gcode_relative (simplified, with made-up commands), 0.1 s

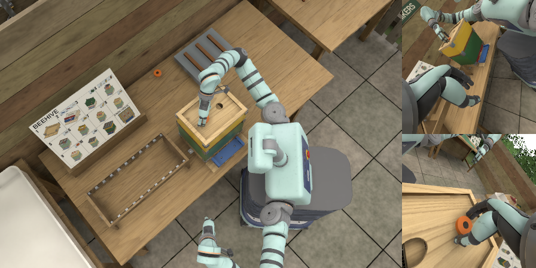R 468 -166 303, 1 0 -100, 25 97 0, 52, tips 12 7 105, 18 71 105, 4 71 105. L 427 298 288, 0 0 -100, -12 99 0, 26, tips 12 -20 104, 17 -58 106, 3 -59 106. Base. Camera 442 418 1740, 3 -33 -94, -100 -5 -1

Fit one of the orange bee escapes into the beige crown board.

T1 G91 G1 X0.1 Y0.1 Z0.5 A0.0 B0.0 C0.0 S63.8
T1 M100 (middle) 0.0 1.2 -0.1
